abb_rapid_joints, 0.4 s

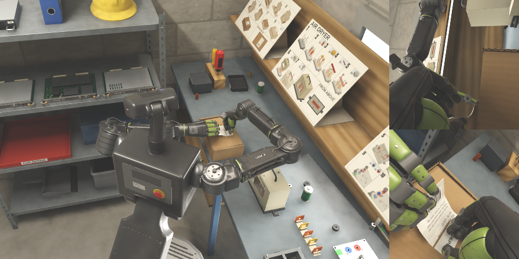R joints 101 47 -99 102 92 -55 9, 504 -134 939, -5 -6 -100, 67 73 -8, 16, tips 15 31 124, 21 62 125, 4 62 125, -13 63 122, -27 65 109. L joints 50 35 -72 122 -6 -17 14, 442 -81 959, 78 -52 -36, 27 79 -55, 23, tips 15 -27 124, 21 -65 125, 4 -65 125, -12 -66 122, -27 -68 110. Torso joints 353. Base. Camera -787 -448 2121, 69 26 -67, 39 -92 4
T_ROB_R: MoveAbsJ [100.7,46.9,-98.7,102.2,92.1,-55.3,8.7], vmax, fine, tool0;
T_ROB_R: g_MoveTo 16.2;
T_ROB_R: Set_thumb [15.2,31.0,124.2];
T_ROB_R: Set_index [20.7,62.1,125.3];
T_ROB_R: Set_middle [4.0,62.3,125.1];
T_ROB_R: Set_ring [-12.7,63.0,121.5];
T_ROB_R: Set_little [-27.3,65.1,109.1];
T_ROB_L: MoveAbsJ [50.2,35.5,-72.1,121.5,-6.1,-17.0,14.0], vmax, fine, tool0;
T_ROB_L: g_MoveTo 22.8;
T_ROB_L: Set_thumb [14.9,-27.1,124.1];
T_ROB_L: Set_index [21.3,-65.0,124.9];
T_ROB_L: Set_middle [4.0,-64.9,124.8];
T_ROB_L: Set_ring [-12.3,-65.6,121.6];
T_ROB_L: Set_little [-27.2,-68.2,109.6];
Set_torso [353.1];
Set_base [0.0,0.0,0.0];

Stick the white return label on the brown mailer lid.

T_ROB_R: MoveAbsJ [100.3,46.8,-99.1,102.0,91.9,-55.4,8.6], vmax, fine, tool0;
T_ROB_R: g_MoveTo 18.5;
T_ROB_R: Set_thumb [15.4,30.7,124.3];
T_ROB_R: Set_index [20.3,64.6,126.2];
T_ROB_R: Set_middle [3.8,64.8,125.9];
T_ROB_R: Set_ring [-12.7,63.9,121.4];
T_ROB_R: Set_little [-27.3,65.5,109.0];
T_ROB_L: MoveAbsJ [52.6,34.2,-73.1,123.2,-2.0,-25.1,15.8], vmax, fine, tool0;
T_ROB_L: g_MoveTo 23.6;
T_ROB_L: Set_thumb [14.9,-26.1,125.1];
T_ROB_L: Set_index [21.3,-65.1,124.9];
T_ROB_L: Set_middle [3.3,-65.6,125.0];
T_ROB_L: Set_ring [-12.3,-65.7,121.6];
T_ROB_L: Set_little [-27.3,-68.3,109.6];
